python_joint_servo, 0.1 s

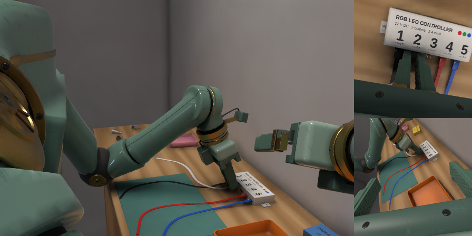R joints 48 35 -21 119 -111 84 -40, 486 -76 217, 14 92 -37, 95 -23 -23, 110. L joints 34 20 -15 115 74 -139 -104, 533 240 20, 36 -1 -93, 0 -100 1, 9. Torso joints 224. Camera 184 -483 403, 28 92 -27, 96 -29 0
right.servo_j([0.835, 0.603, -0.365, 2.070, -1.930, 1.468, -0.699])
right.gripper.move(0.110)
left.servo_j([0.600, 0.344, -0.258, 2.014, 1.291, -2.431, -1.814])
left.gripper.move(0.009)
torso.move(0.224)

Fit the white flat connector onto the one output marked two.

right.servo_j([0.835, 0.603, -0.364, 2.071, -1.931, 1.468, -0.698])
left.servo_j([0.598, 0.346, -0.257, 2.020, 1.291, -2.431, -1.814])
left.gripper.move(0.000)
